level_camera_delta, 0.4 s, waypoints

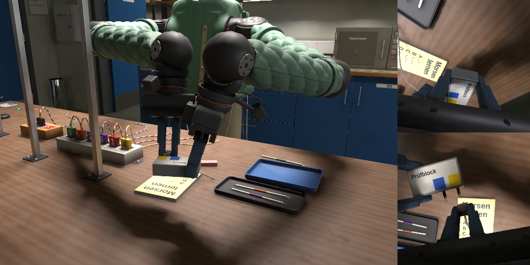R -64 240 650, -4 96 -28, -99 0 14, 15. L -10 240 577, -29 96 3, -13 -1 -99, 44. Camera 347, 0 29 96, 100 0 0

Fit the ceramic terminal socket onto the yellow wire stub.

R500500494499500501485 L500500500500500500490
